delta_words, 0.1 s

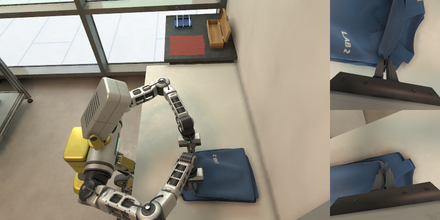R 71 1088 381, 14 97 -22, -99 15 3, 6. L 79 1088 562, 14 94 -30, -99 16 3, 8. Base. Camera 1959, -5 78 62, 100 6 0

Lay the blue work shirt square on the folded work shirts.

R left 1 near 1 cw 1 tipleft 1 open 40 L left 3 down 2 near 1 tipleft 1 open 40 B500500500
